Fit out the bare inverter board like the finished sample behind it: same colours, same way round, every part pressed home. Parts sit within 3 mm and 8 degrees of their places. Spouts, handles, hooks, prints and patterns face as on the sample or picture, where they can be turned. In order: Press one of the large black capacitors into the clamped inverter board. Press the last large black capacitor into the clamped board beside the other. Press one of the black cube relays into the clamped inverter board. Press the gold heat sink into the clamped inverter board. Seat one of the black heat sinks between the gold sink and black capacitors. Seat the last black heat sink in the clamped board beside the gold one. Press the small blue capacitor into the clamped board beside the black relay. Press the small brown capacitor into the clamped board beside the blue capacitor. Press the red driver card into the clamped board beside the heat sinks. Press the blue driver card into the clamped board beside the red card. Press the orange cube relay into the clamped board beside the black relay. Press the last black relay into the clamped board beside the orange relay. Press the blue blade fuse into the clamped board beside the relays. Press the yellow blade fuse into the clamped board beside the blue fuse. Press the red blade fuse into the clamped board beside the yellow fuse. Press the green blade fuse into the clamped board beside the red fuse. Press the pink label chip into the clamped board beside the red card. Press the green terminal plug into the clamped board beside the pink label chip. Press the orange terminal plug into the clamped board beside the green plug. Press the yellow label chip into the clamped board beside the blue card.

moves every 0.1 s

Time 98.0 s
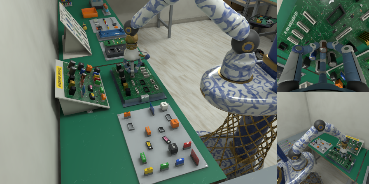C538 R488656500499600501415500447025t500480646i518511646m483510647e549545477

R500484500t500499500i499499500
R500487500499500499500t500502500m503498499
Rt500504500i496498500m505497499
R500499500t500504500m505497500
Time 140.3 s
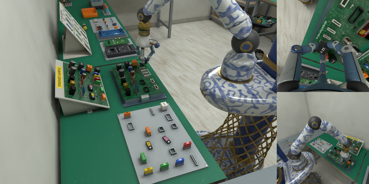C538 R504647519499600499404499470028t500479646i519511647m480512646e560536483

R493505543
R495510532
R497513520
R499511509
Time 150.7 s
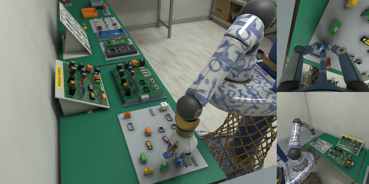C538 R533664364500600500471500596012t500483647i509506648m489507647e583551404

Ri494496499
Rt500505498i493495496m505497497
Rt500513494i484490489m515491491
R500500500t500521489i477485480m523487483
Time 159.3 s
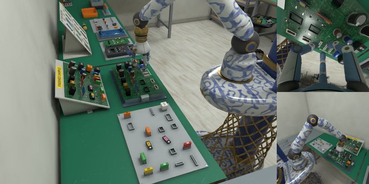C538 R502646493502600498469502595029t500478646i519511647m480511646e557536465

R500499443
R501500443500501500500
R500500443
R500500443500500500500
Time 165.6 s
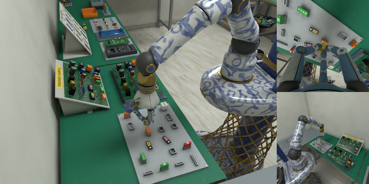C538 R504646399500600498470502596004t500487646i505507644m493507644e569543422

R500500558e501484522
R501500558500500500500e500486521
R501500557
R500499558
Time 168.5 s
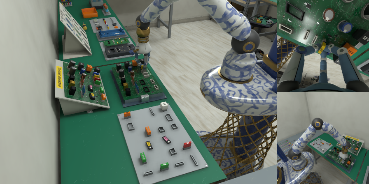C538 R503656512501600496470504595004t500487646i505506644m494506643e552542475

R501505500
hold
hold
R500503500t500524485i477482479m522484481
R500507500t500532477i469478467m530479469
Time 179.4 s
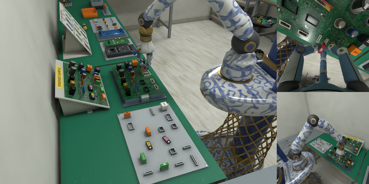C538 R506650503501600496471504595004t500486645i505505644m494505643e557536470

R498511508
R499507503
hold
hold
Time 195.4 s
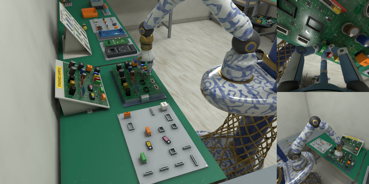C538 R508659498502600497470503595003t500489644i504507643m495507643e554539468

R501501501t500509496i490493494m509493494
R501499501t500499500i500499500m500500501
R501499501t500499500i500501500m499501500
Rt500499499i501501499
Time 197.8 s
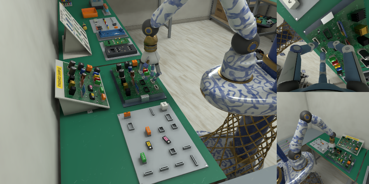C538 R512647469503600499428503570031t500477646i520512647m480511647e568529457

R505499459500481500500
R506500459500481500500
R505500459500480501500e506499485
R505500459499480501500
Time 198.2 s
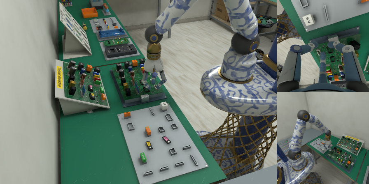C538 R514647452502600501411502546031t500477646i520512647m480511647e571528452

R505500459499481500500
R505500460499481500500
R505500460500481500500
R506500459500481500500
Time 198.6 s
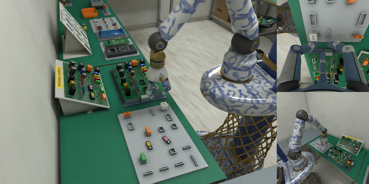C538 R517647435502600501402501519031t500477646i520512647m480511647e573528446

R506500459499480500500
R505500459499480501500
R505500460499481501500
R506499459499481500500
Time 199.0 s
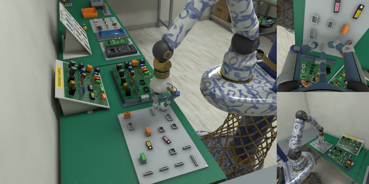C538 R519647417501600501400501491031t500477646i520512647m480511647e573529441

R506500460499481500500
R505503460499481500500
R505506460499481501500
R505512464499482501500
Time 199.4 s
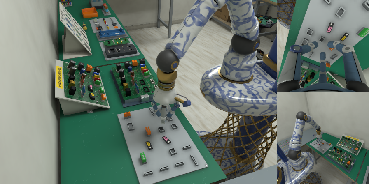C538 R522648400500600501407500463031t500477646i520512647m480511647e572533435

R504517469499485500500
R503519478500490500500
R502518487500494500500
R501512494499497500500
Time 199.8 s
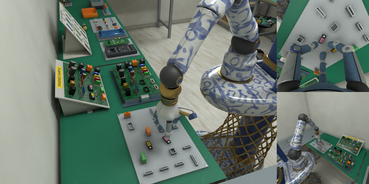C538 R523655390500600501414501448031t500477646i520512647m480511647e569538429

R500506499
hold
hold
R500500500
hold
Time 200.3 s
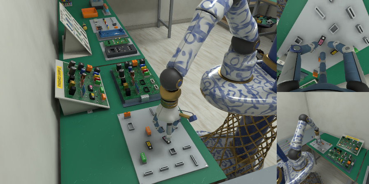C538 R523657390500600500415500447031t500477646i520512647m480511647e568539428

R500501500
R500504501
R500509501
R500515501
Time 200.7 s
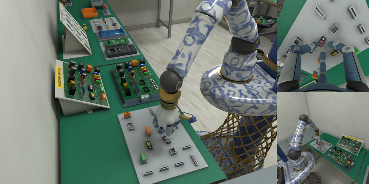C538 R523660390500600500415500447031t500477646i520512647m480511647e567540428

R500519500
R500517500
R500513500t500502501i497498500m503499500
R500507500t500504501i495497500m505497500
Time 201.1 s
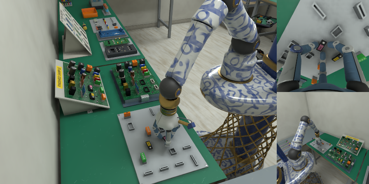C538 R523666390500600500415500447028t500478647i519511647m481511647e564544426

R500504500t500505500
Rt500506500i495497500m505497500
Rt500502500i495497500m505497500
Rt500501499i494496499m506497499
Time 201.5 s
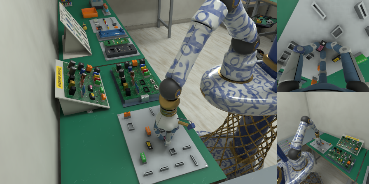C538 R523667390500600500415500447020t500481648i515509648m485509648e564544425

Ri494496499m506496499
Ri493496499m506496499
Ri494496499m506496499
Ri493495499m506496499
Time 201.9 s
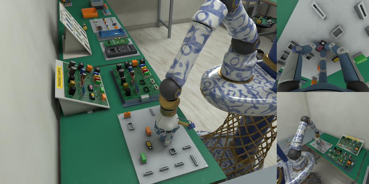C538 R523667390500600500415500447014t500479647i510507648m490507648e564544425

Ri493495499m506495499
Rt500502499i495496498m505496498
Rt500506498i494495495m506496496
Rt500509497i492494494m508495495
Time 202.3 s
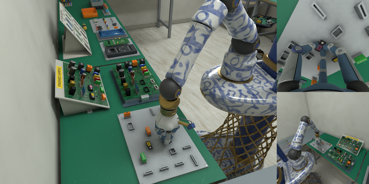C538 R523667390500600500415500447009t500479647i506505647m493505647e564544425

Rm507495495
Rt500508497
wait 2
R500497501
R499491502
R498479508
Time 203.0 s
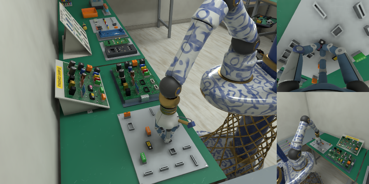C538 R523664391500600500415500447005t500483646i506503646m494503646e565543426

R496468516500501500500t500505498i492496496m508496496
R493466529500503500500t500506498i491495495m509495495
R490472540501503500500t500507497i491495494
R488483548501504499500
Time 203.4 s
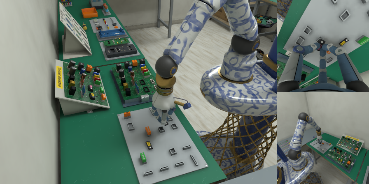C538 R519652404500600500413500450004t500483646i506503646m494503646e569535436

R487493551501504499500
R486498553501504499500
R487500554501504499500
R486500555501504499500
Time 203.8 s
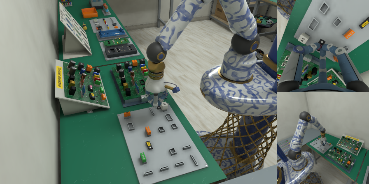C538 R514651427502600500410502456004t500483646i506503646m494503646e567532446

R486500555501504499500
R486500554501505499500
R487500554501505499500
R487500554501504499500
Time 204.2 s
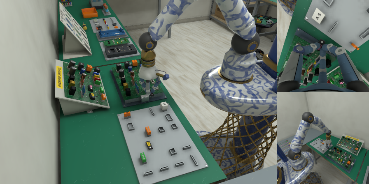C538 R508651450503600501408504462004t500483646i506503646m494503646e564532455

R487500554501504500500
R487500554501504500500
R487500553501504499500
R488502548500504499500
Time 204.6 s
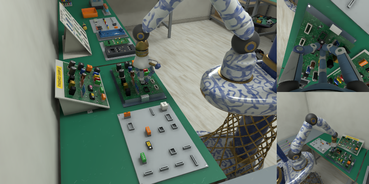C538 R502651472505600501406505468004t500483646i506503646m494503646e560534465

R490505541500504500500e489510513
R493510529e489510508
R496513517501501500500e490509506
R498511508
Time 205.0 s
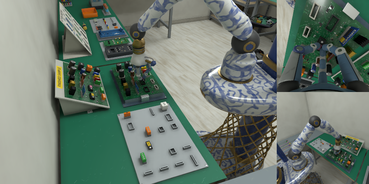C538 R499655483505600501405505471004t500483646i506503646m494503646e555538470

R499506502
R500502500
hold
hold
hold
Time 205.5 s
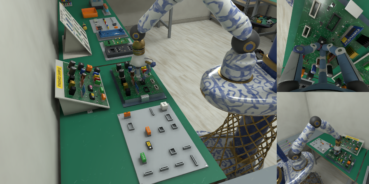C538 R499656483505600501405505470004t500483646i506503646m494503646e554539470

R500501500498500501500
R500502500497499501500
R500504501
R500506500499500500500
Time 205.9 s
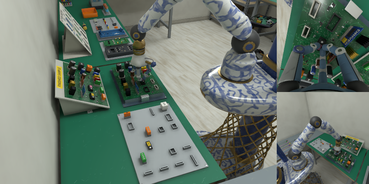C538 R499657483504600499405504470004t500483646i506503646m494503646e554539472

hold
hold
hold
Rt500506497
Rt500504498i496498497m504498497
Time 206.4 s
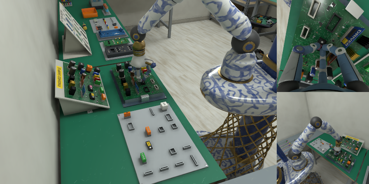C538 R499658483504600498405504470004t500483646i506503646m494503646e554540472

Rt500500499i505503499m495503499
Rt500497501i511507501m489507501
Rt500496501i511506501m489507501
Rm492505501
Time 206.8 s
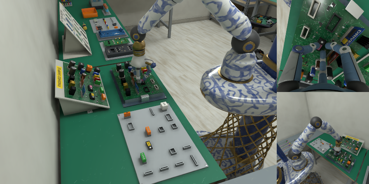C538 R499658483504600498405504470021t500481646i515509646m484509646e554540472

hold
hold
Ri501501500
R500497500500500502500
R501495500501500503500t500502500i499500500m501499500
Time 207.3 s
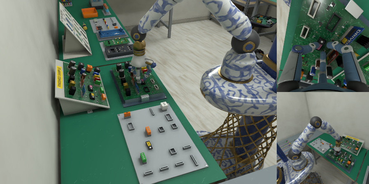C538 R499658483502600499405502470025t500479647i518510646m482510646e554539472

R505494501501500503500t500503499i496498499m504498499
R507495502501500502500t500506498i492495497m508496497
R505498502t500504500i497498500m503498500
R502500501t500503501i498499501m502499501
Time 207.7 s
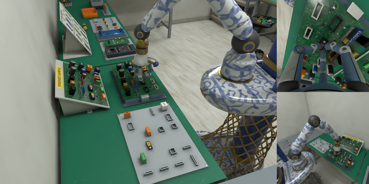C538 R501656484500600500405500470014t500485646i513507645m487508645e557537472

R500502500t500502501i499499502m501499502
R500502500t500504501i497498501m503498501
Rt500505500i496498500m504498500
R500502500t500505500i495497500m505497500
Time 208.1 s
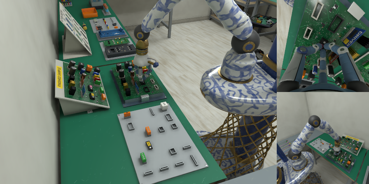C538 R501657484500600500405500470007t500489647i510506647m490506647e557537472

R500505500t500506500i495497500m505497500
R500508500t500505500i495497500m505497500
R501510500t500502499i498499499m501499499
R500514500t500505497i493496496m506496496
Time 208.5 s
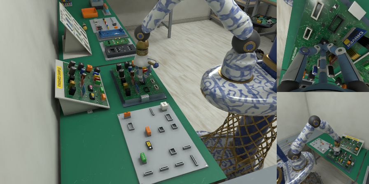C538 R501658484500600500405500470001t500492647i507504647m493505647e556537472

R500514500t500509496i489494494m511494494
Rt500510495i488493493m512492493
hold
Rt500509496
hold
R500508500
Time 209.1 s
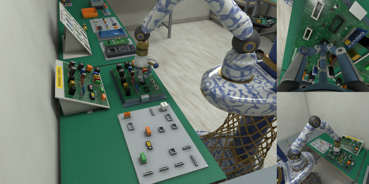C538 R501658484500600500405500470000t500493646i506504646m494504646e556538472

R500501499m511493494
R499488497t500502498i495497496m505497496
R499474493t500490500i507504500m493504500
R500472483t500482500i515508500m485508500
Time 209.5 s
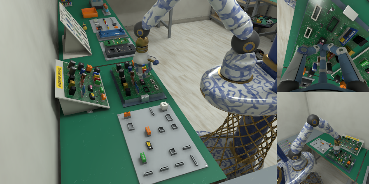C538 R501651482500600500405500470005t500488646i509505645m492505645e559535471

R500480472i515509501m485509501
R499491459
R498497450
R498500445
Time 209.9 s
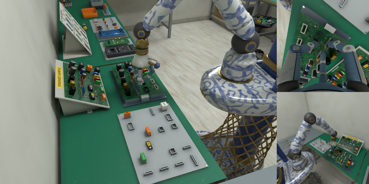C538 R501648464500600500405500470034t500475646i522513647m478513647e562532463

R499500443t500499500
R499500443
R499500443
R499500443
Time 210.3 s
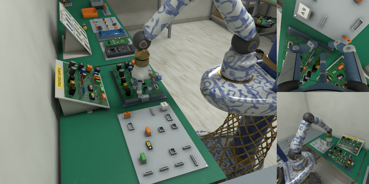C538 R500648440500600500405500470035t500475646i522513647m478513647e562534453

R498500443
R499500443
R499500443
R499500443
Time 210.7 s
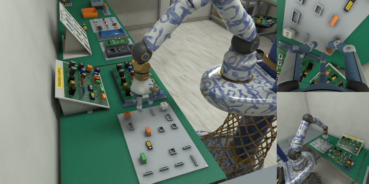C538 R500648415500600501405500470035t500474646i522513647m478513647e561538442

R498500444
R499500444499501500500
R499501443
R499502443
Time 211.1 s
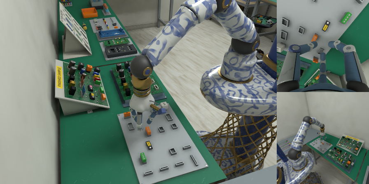C538 R500648391500600500404500471035t500474646i522513647m478513647e560545430

R498504445
R498508450
R499513457
R500517470
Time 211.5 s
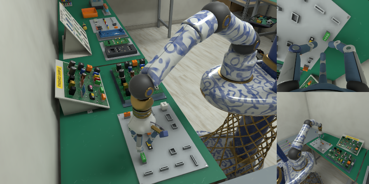C538 R500652371500600500404501471035t500474646i522513647m478513647e558557419

R499517482
R499512492
R500507498
hold
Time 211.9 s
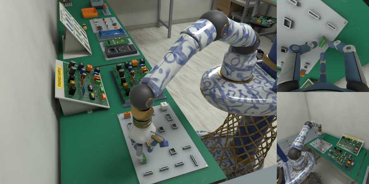C538 R500657368500600500404500471035t500474646i522513647m478513647e557562415

hold
hold
R500504500
R500509500
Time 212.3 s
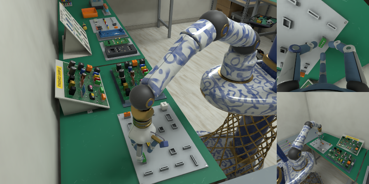C538 R500658368500600500404500471035t500474646i522513647m478513647e557562415

R500515500
R500518501t500502500i498499500m502498500
R500516501t500504500i496497500m504497500
R500510500t500504500
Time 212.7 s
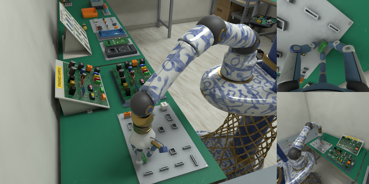C538 R499664368500600500404500471030t500477646i520511647m480511647e555565414

R500504500t500504500i496497500m504498500
Rt500504500i495498500m505498500
Rt500504500i500500499m501500500
Rt500504500i501500499m499500499
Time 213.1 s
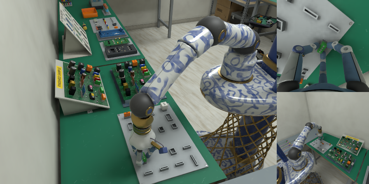C538 R499665368500600500404500471023t500482646i517511647m483510647e555566414

Rt500504500
R500500500t500501500i498499500m502498499
Rt500503498i493496498m507495498
Rt500506497i490494496m511493496
